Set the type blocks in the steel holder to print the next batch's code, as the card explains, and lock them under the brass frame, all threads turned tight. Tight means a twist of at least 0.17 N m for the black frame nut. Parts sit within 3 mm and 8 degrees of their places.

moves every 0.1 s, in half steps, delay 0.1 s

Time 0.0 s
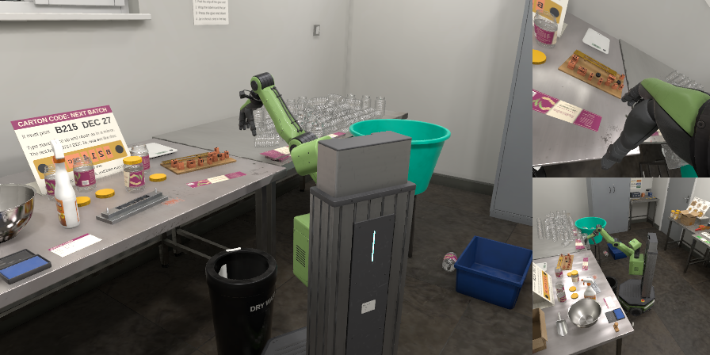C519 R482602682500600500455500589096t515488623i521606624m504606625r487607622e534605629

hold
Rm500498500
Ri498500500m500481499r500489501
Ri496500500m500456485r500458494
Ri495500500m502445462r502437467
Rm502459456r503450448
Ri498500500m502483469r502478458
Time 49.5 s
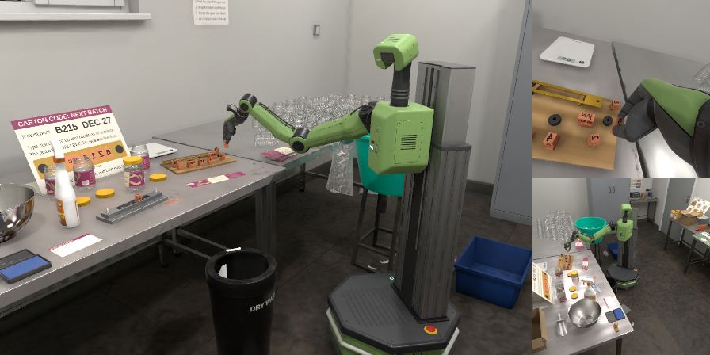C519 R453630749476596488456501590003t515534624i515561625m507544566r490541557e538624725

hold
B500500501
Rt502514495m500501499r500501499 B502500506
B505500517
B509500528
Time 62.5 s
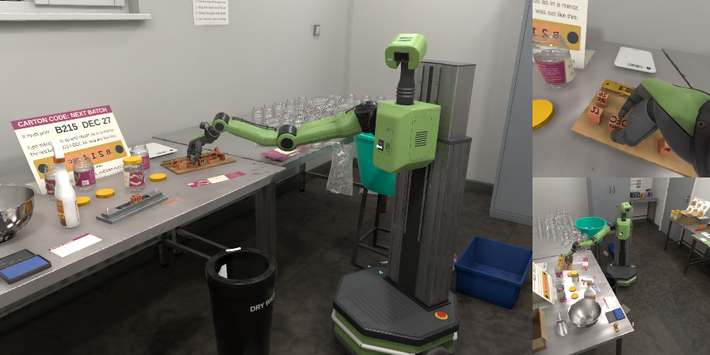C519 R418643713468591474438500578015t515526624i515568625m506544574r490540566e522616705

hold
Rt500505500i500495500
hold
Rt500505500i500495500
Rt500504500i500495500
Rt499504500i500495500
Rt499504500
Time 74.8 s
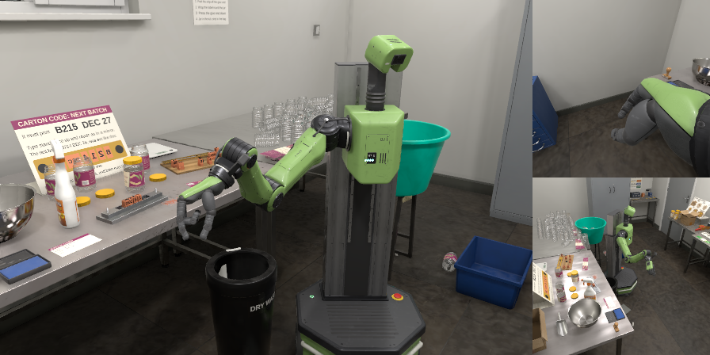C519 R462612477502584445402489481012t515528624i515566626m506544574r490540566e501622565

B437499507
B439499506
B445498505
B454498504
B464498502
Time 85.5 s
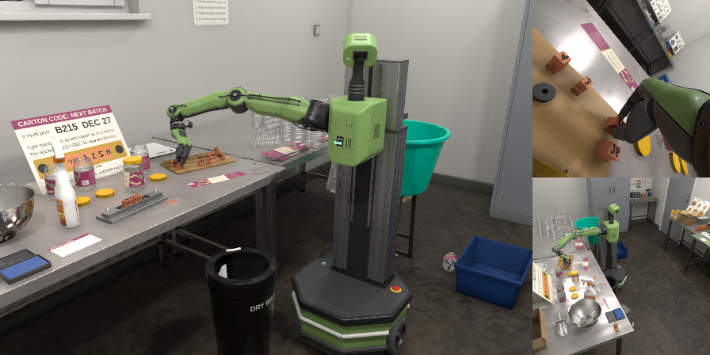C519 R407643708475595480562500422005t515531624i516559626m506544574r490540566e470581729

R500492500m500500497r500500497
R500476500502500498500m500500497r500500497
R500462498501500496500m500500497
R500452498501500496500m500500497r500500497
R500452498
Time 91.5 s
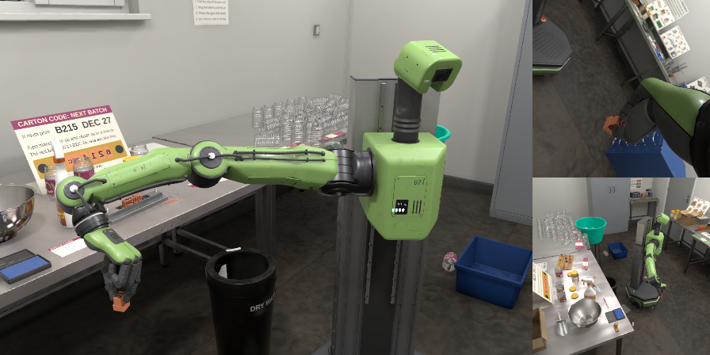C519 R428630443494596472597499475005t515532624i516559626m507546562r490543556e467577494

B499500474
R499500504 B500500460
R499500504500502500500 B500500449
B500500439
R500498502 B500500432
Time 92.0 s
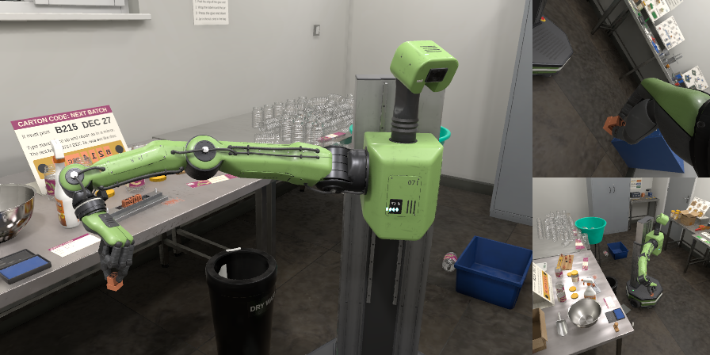C519 R417630465490596473592499462005t515532624i516559626m507546562r490543556e463578508

B500500427
B500500424
B500500424
B500500425
R500498500500500500500 B499500430
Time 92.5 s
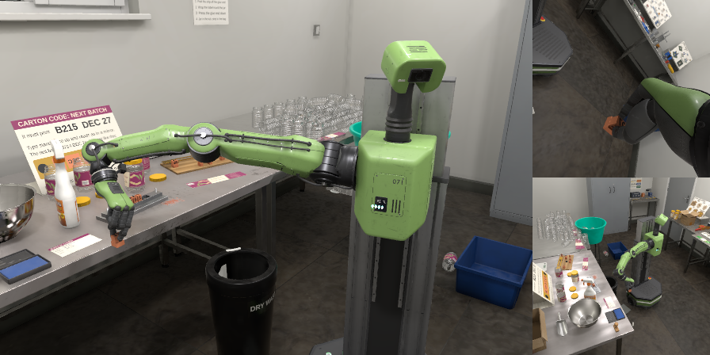C519 R404630516483596477578499438005t515532624i516559626m507546562r490543556e460578543

B499500437
B500500446
R502500498 B500500456
B500500469
R499500496 B500500482
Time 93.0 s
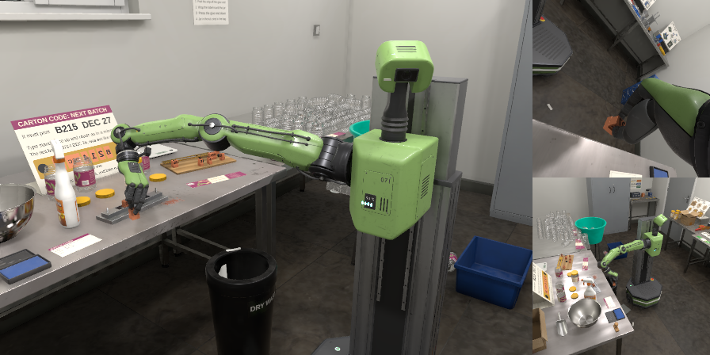C519 R403630555479596481564499423005t515532624i516559626m507546562r490543556e464578572

hold
R499498494
hold
hold
hold
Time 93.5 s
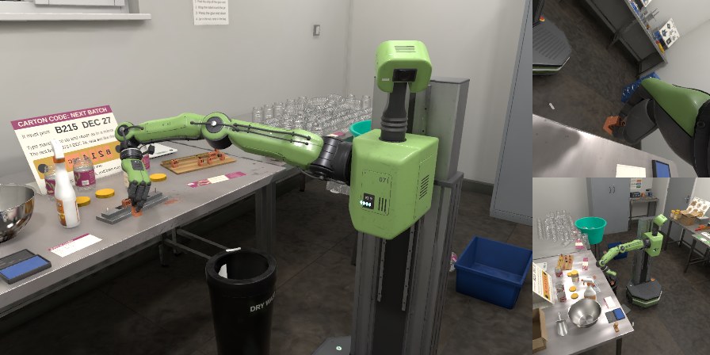C519 R403630558478596481562499422005t515532624i516559626m507546562r490543556e465577575

R492484501495504505500
R482468502487506512500
R472452506480510519500
R467446508479514523500
R461442509479516525500
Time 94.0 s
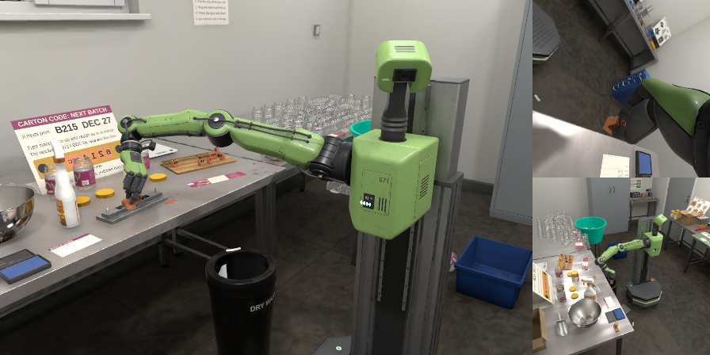C519 R399622558467591473558497419005t515532624i516559626m507546562r490543556e467576578

R459442509479516527500
R457440511479518529500
R455438514481520529500
R455438514483520528500
R454438516483522528500
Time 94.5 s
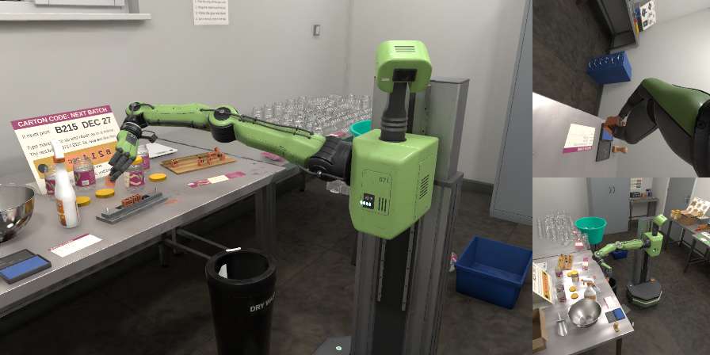C519 R386606561442574465545494411005t515532624i516559626m507546562r490543556e469574584

R454436518485522528500
R454436520485524526500
R452434522487526526500
R455436526489526526500
R455436528491526525500
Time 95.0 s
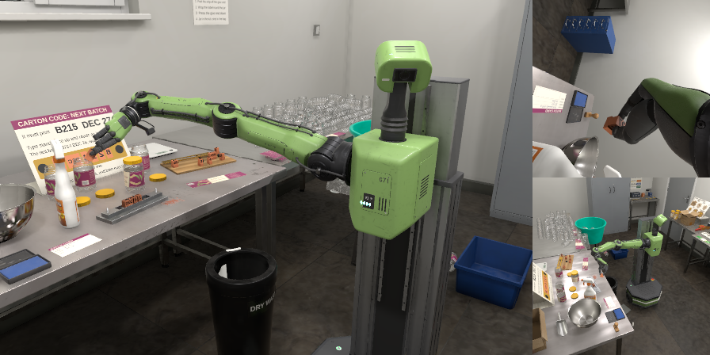C519 R373588566420553472527490404005t515532624i516559626m507546562r490543556e471572587

R455438530491528525500
R456438534493530525500
R458438536495530523500
R462442537497532523500
R465446539499534522500
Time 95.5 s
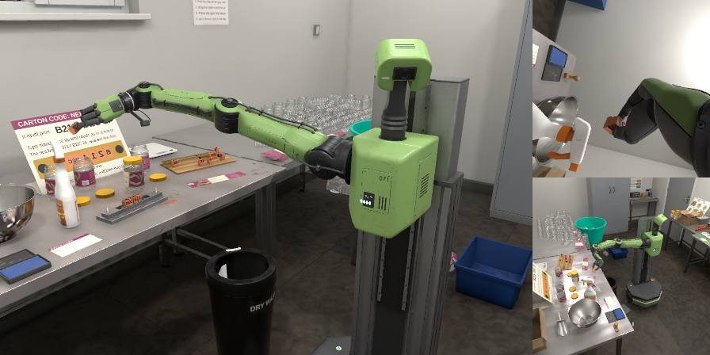C519 R361570576406532493503487401005t515532624i516559626m507546562r490543556e473568588

R467452541501534520500
R469450542502534518500
R473458544504534518500
R473464544504534518500
R475472543504534516500
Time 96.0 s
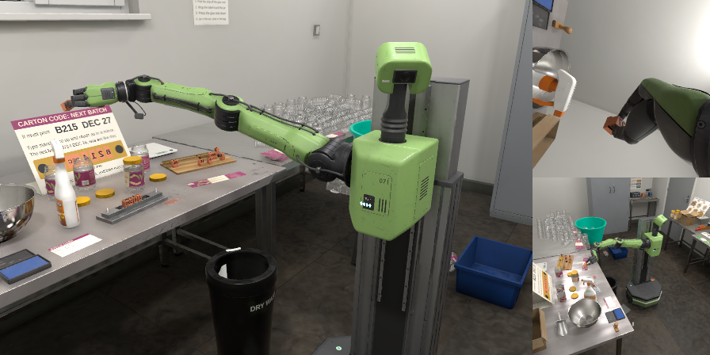C519 R353557588404515524474486404005t515532624i516559626m507546562r490543556e473566587

R480478545504534516500
R485482542506536515500
R487488542508536513500
R489494542511534511500
R493500543515532508500
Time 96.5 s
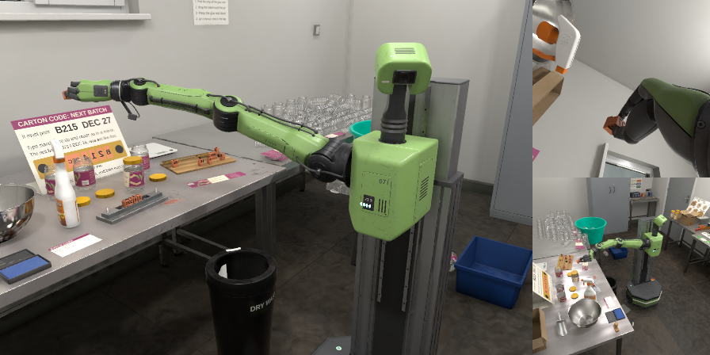C519 R348552601416501554447486416005t515532624i516559626m507546562r490543556e472566585

R501518556507532507500
R506532564497528506500
R509534555483516506500
R513528537471504508500
R513520521465498510500
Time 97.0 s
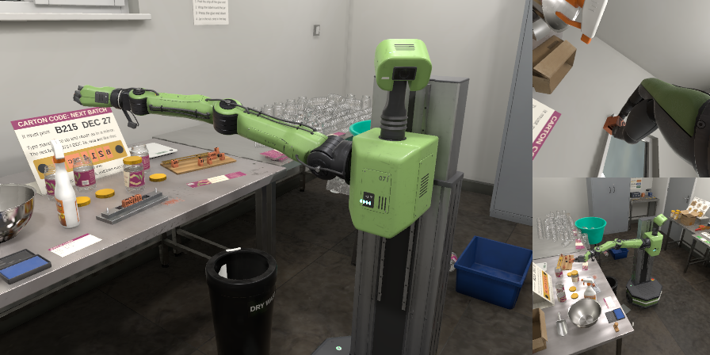C519 R350558616429499571431480431005t515532624i516559626m507546562r490543556e472569587

R510516513463496511500
R507514507463496511500
R507512507465496510500
R507510505465498512500
R507512505465500512500
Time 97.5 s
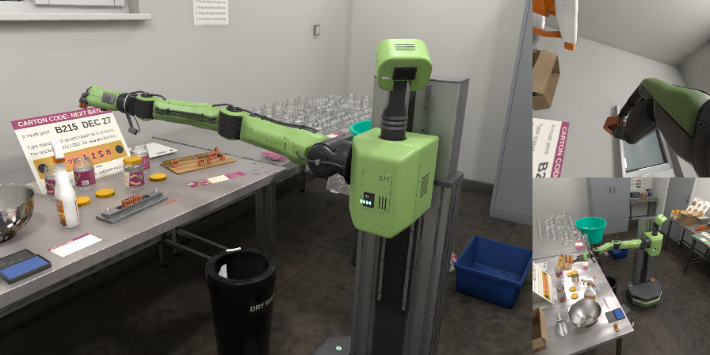C519 R352563619426516566436452440005t515532624i516559626m507546562r490543556e475576595

R507514505463504511500
R505514505465506509500
R506518503467510506500
R508522503466514504500
R508524501472516500500e491536491
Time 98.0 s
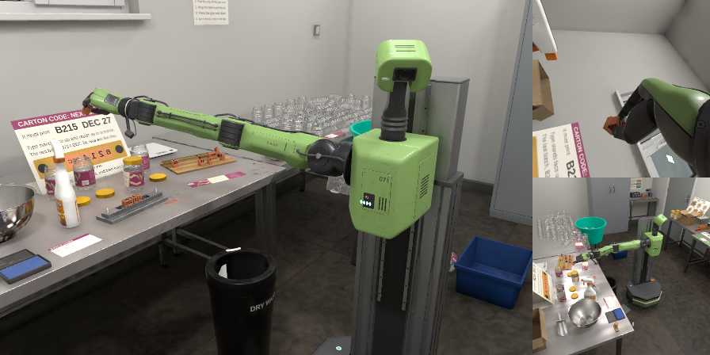C519 R353569620428531562438430464005t515532624i516559626m507546562r490543556e475584597

R508520499479516497500
R508522497483514494500
R512528498481516492500
R515542494477520491500
R517550490474522487500
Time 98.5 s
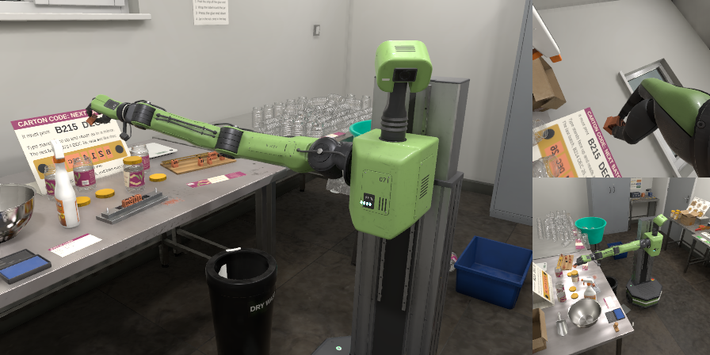C519 R356577620440548564431428489005t515532624i516559626m507546562r490543556e473591594

R519554488472522485500
R520556483472520483500
R522558479471518481500
R523558475471518479500
R523560471473516479500
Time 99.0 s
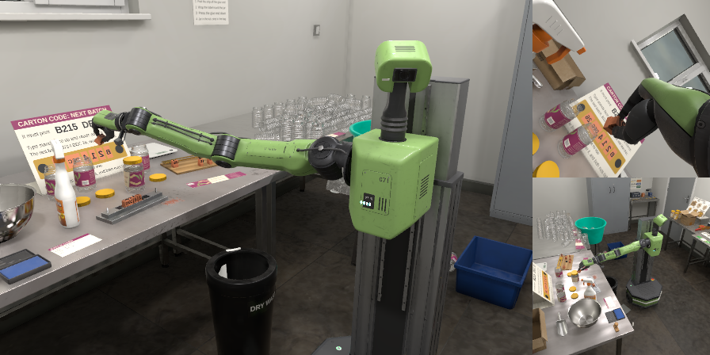C519 R362593615461572558422441520005t515532624i516559626m507546562r490543556e470597589

R524562469475516479500
R526564464475514477500
R527564458474512473500
R528564454474512473500
R530566450476510473500
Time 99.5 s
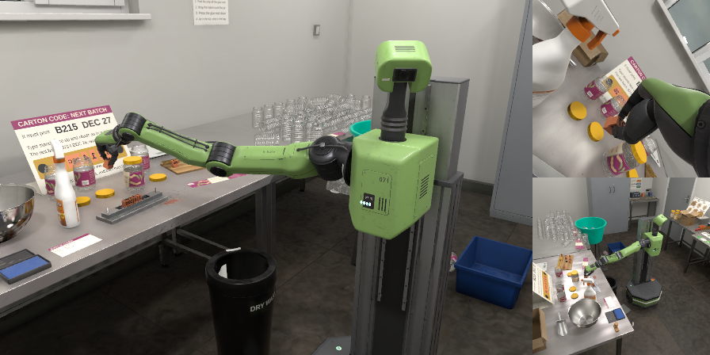C519 R369611605485590542415466542005t515532624i516559626m507546562r490543556e467601581

R529568446480508470500
R528562450484506472500
R523552459489504477500
R516540470492502483500
R511530478495500489500
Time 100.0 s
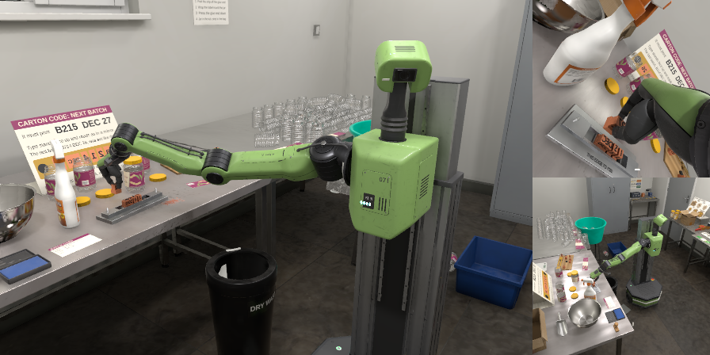C519 R377627592509595528414494550005t515532624i516559626m507546562r490543556e464604572

R508518487497500492500
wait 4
R500500502
hold
R500498502
hold
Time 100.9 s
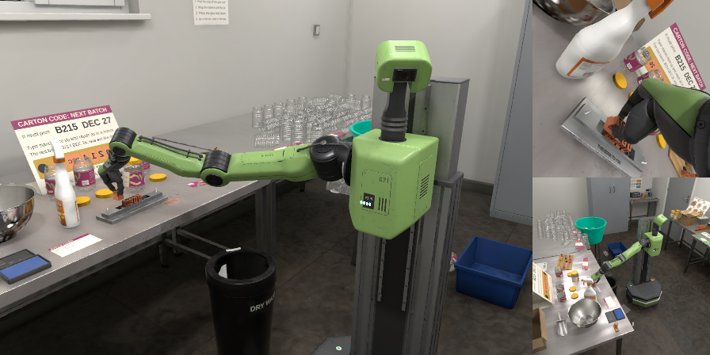C519 R378630590514595527413499550005t515532624i516559626m507546562r490543556e464605570

hold
R499510506502502502500
R498520512502506504500
R497524510502506502500
R499520506t503513497i503485495r500501500
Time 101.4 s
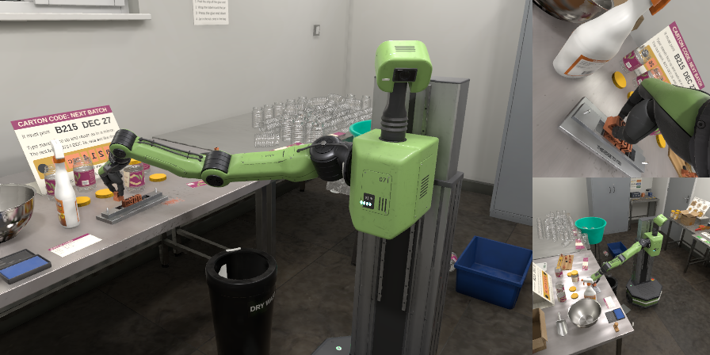C519 R378632591513595527415497552005t515532624i516559626m507546562r490543556e464606571

R500516500502500500500
R500514498
R500512498
R500510500
R500506500500500500500
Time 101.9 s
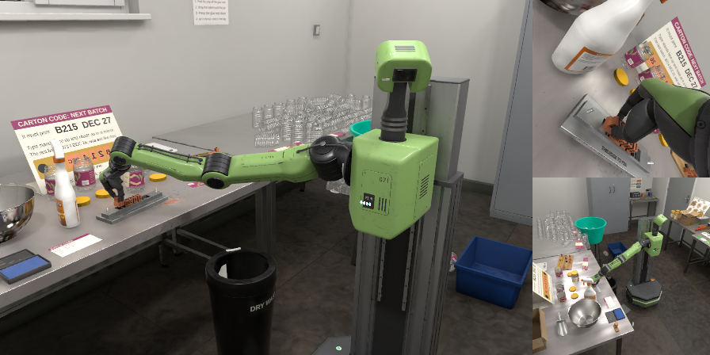C519 R378637592514595528415497553005t516532625i517558626m507546562r490543556e464607570

R502502500
hold
hold
R500504500500500500500
R500510500500500498500
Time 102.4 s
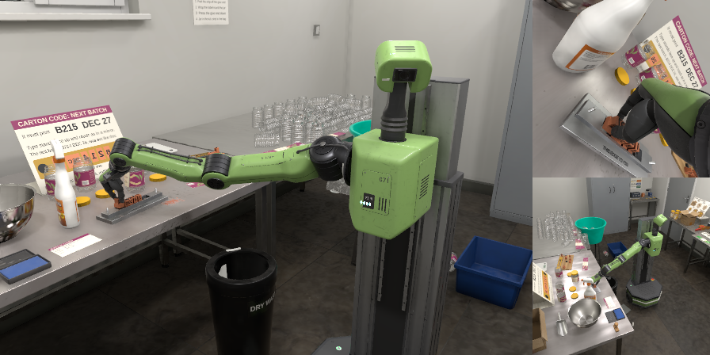C519 R378638592514595528415497553005t516532625i517558626m507546562r490543556e464607570

R500514500
R500514498
R500514498
R500510500
R500506500
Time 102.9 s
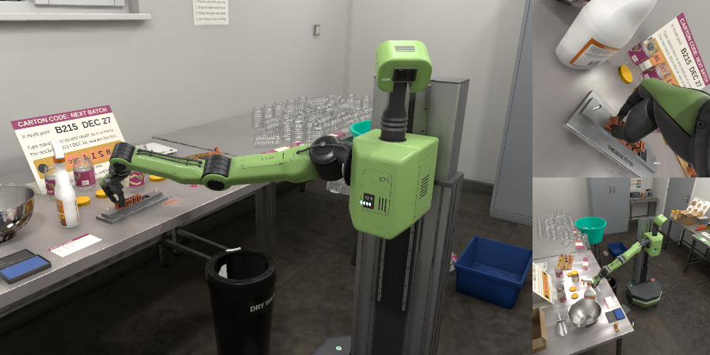C519 R378641592515595528415498553005t516532625i517558626m507546562r490543556e464608570

hold
hold
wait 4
R502500498
hold
hold
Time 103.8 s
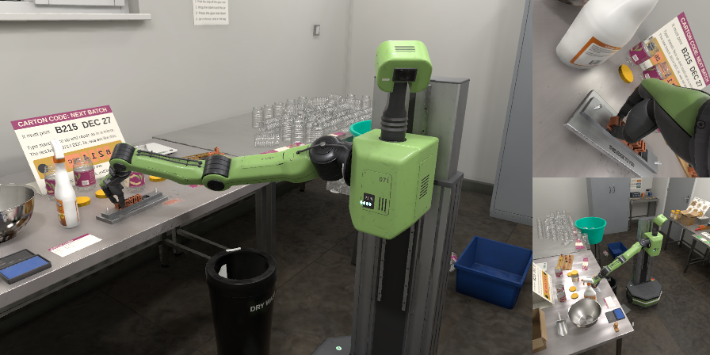C519 R378642592515595528415498553005t516532625i517559626m507546562r490543556e464608570

hold
Rt501507498i500493497
Rt500499500i500499500
Rt500498500i500501500
R500500500t500497500i500503500
Rt500497500i500503500
Rt500497500i500503500
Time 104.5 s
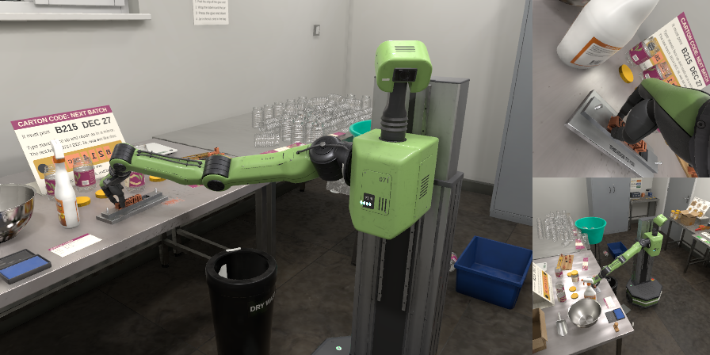C519 R378642592515595528415498553008t516530625i517561626m507546562r490543556e464609569

Rt500499500i500504500m500499502r500499502
Ri499502500m500498506r500499505
Rt500501500m500498507r500499505
Rm500499507r500499505
R500490500t499501500r500499505
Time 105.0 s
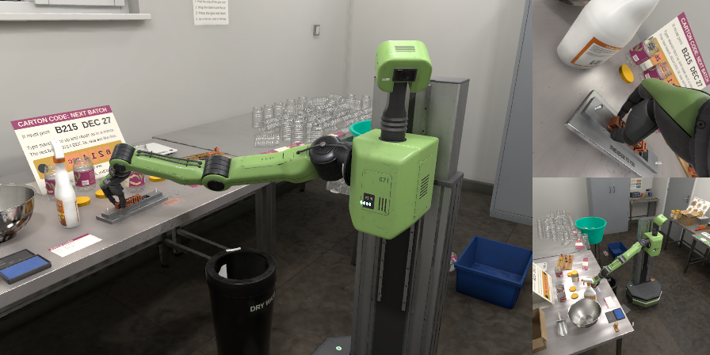C519 R378642592515595528415498553011t516528625i516565626m507543568r490542560e464609569

R502472500m499500504r500498504
R504460501495504505500r500499503
R506464503491514507500
R511476505489524509500m500501501
R513488504487530510500
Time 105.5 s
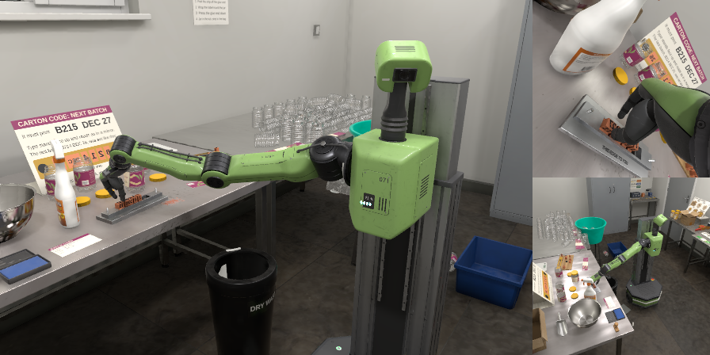C519 R378636592513596524418497557010t515528625i516565626m506543573r490540566e464606570

R513494506487532510500
R513496506489532509500
R515496504489532509500
R515496504489532509500
R515496504491534509500
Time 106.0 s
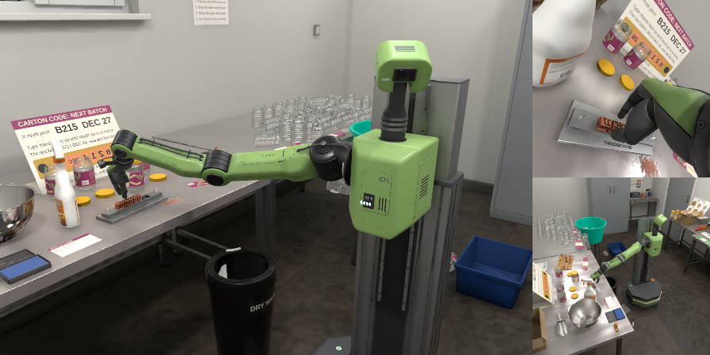C519 R381634593510599510438498578011t515528625i516565626m506544574r490540566e464605572

R515496504491534509500
R515496504491532509500
R515496504493532509500
R515496504493534511500
R515496504493534511500
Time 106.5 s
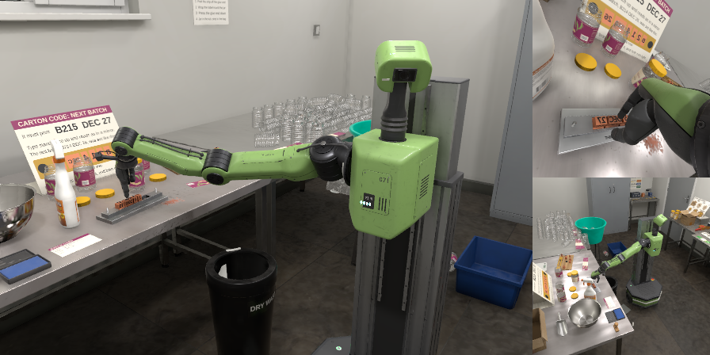C519 R385633594502600500465501594011t515528625i516565626m506544574r490540566e464605573

R515496504493534509500
R516496502493534509500
R516496502495534509500
R514496502497532508500
R514496502497532508500
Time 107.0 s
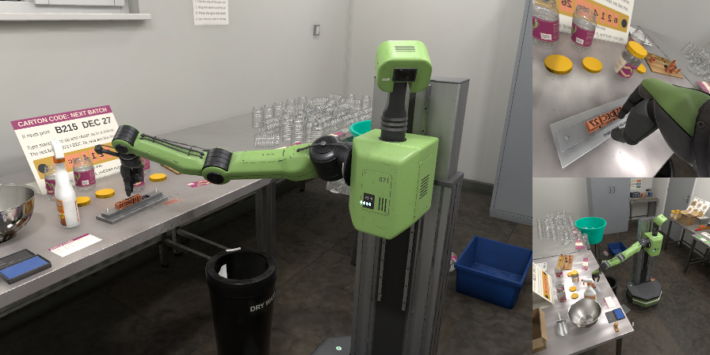C519 R388632594492600495496505600011t515528625i516565626m506544574r490540566e465604573

R514496502497532508500
R512498500497530508500
R510498501499524508500
R508498501499518504500
R506498501501512504500
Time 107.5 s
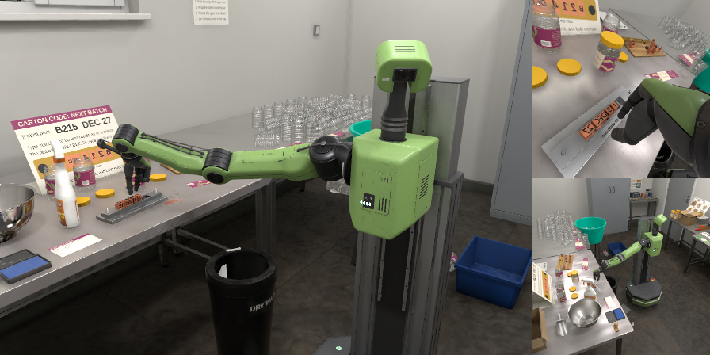C519 R391631595482598496523508597011t515528625i516565626m506544574r490540566e465604573

R506500499500508502500
hold
hold
hold
R500498500 B498500502
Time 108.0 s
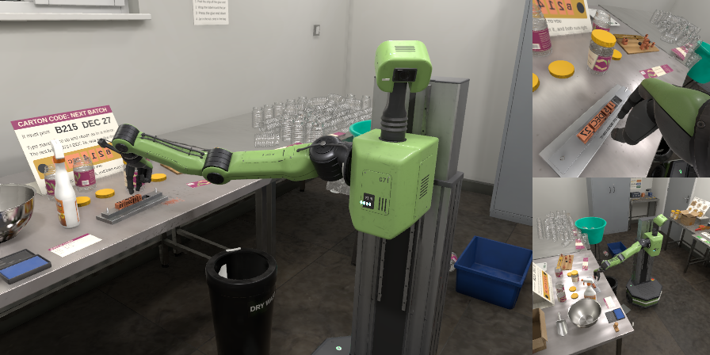C519 R392631595480598497529508595011t515528625i516565626m506544574r490540566e465604573

B492500510
B483500521
R502498500 B473499533
B464499544
R502500498 B456498552
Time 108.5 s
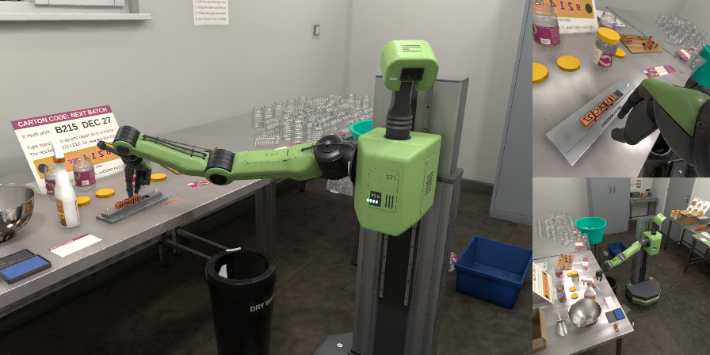C519 R393631587480598496522509597011t515528625i516565626m506544574r490540566e467604572

B450497561
B444497568
R502498498 B440496572
B436496577
B435495579
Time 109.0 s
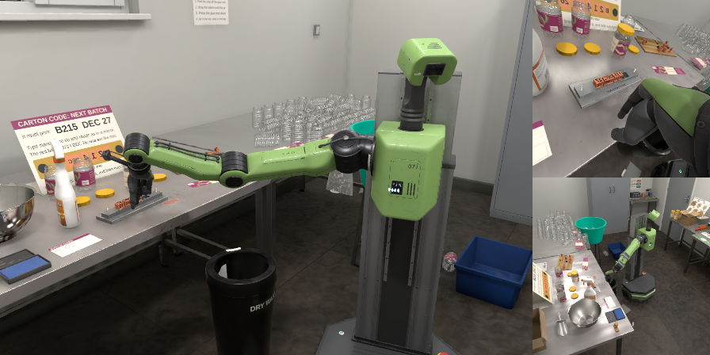C519 R402631562482598491497509600011t515528625i516565626m506544574r490540566e476604566

B434495579
B435495578
B438495574
B441496570
B446496563
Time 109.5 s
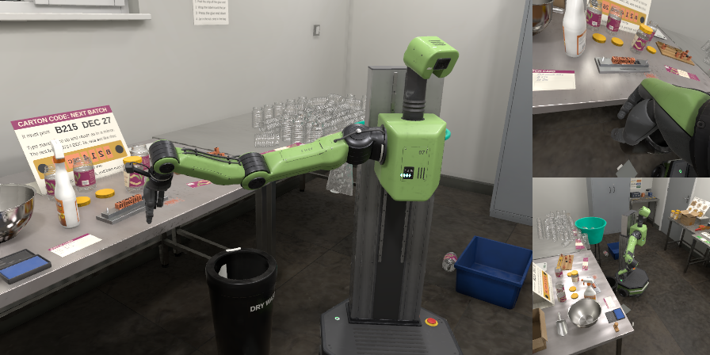C519 R420631537485598486468509594011t515528625i516565626m506544574r490540566e490605562

R498500500 B452497557
B459498549
B466498539
R498500500 B475499529
R498500500 B485499517
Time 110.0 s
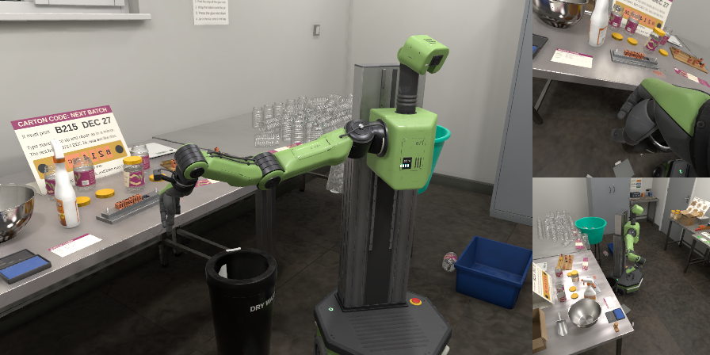C519 R435631524488598484451509587011t515528625i516565626m506544574r490540566e500605562

R496500502
B498499498
B497499488
B494499478
B492499467
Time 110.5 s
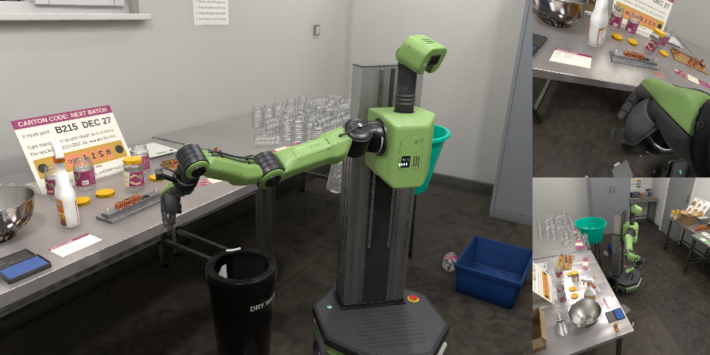C519 R433631529488598484452508587011t515528625i516565626m506544574r490540566e500604565

R498500502 B490500457
R498500502 B488500448
B486500441
R501498504 B484500434
R500498502500502500500 B483501427
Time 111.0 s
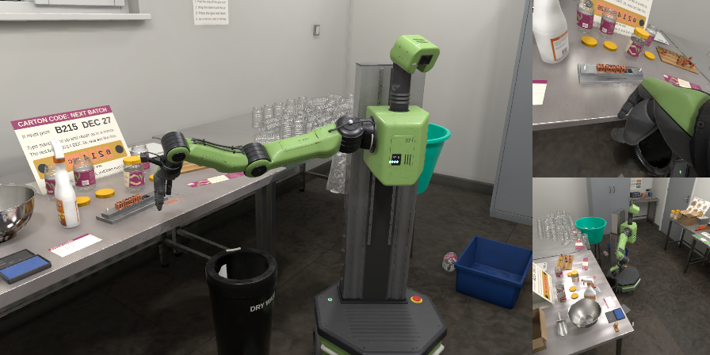C519 R417631568486598486467508594011t515528625i516565626m506544574r490540566e491604589

R500500502 B482501421
B481501417
R500498500 B480501415
B479501412
B479501412
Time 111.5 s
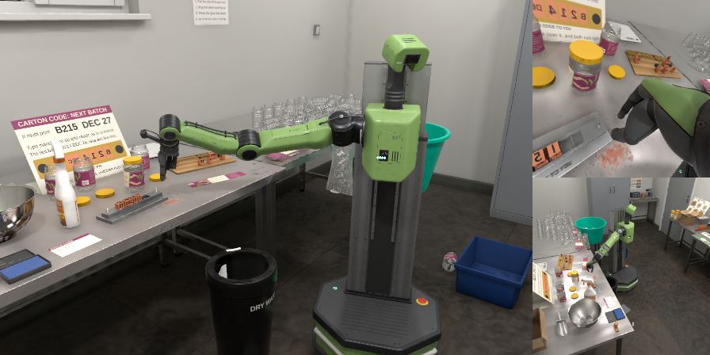C519 R407631635482598491496508600011t515528625i516565626m506544574r490540566e484604634

B479501412
B480501415
B481501419
B482501423
R502500498500500500500 B483501429
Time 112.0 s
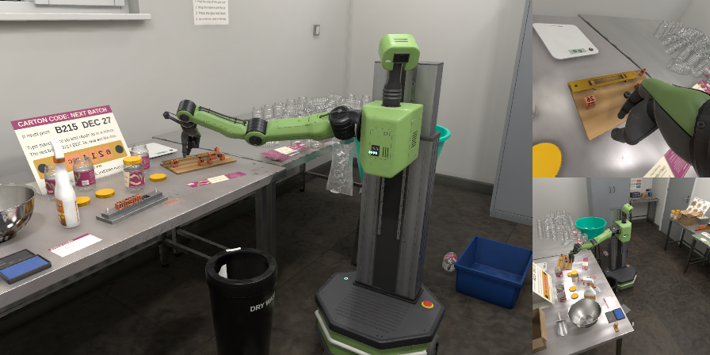C519 R418631706480598496525509596011t515529625i516565626m506544574r490540566e491604682

B485501436
B487501444
R499498496 B489501453
B491501463
B493500474
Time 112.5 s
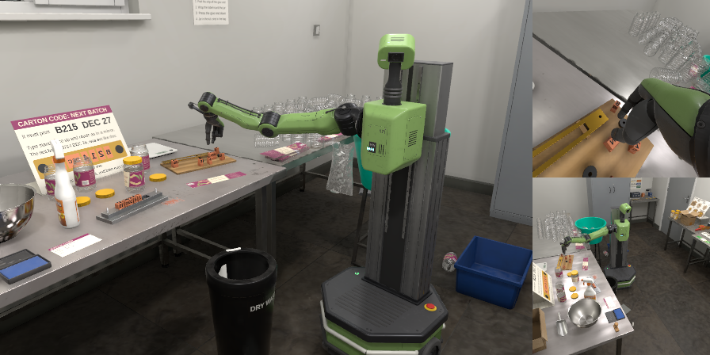C519 R437631751480598500544509589011t515529625i516565626m506544574r490540566e504604715

R499500496 B495500484
R497500494
hold
R500500498
hold
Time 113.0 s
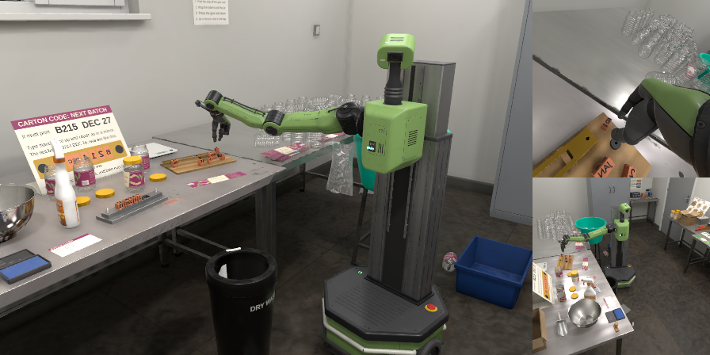C519 R442631759480598501548509587011t515528625i516565626m506544574r490540566e509604723

hold
hold
R497504506506504503500t500497500i499503500 B500500500
R496510513513508506500
R494516517515510510500
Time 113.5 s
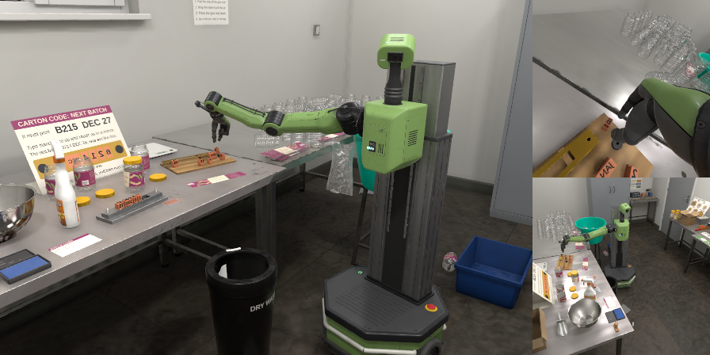C519 R441631760478597505549507587013t515527625i515566626m506544574r490540566e509605723

R494520517517510510500
R494528513513506506500
R497536508506504501500
R499534504
R500528500
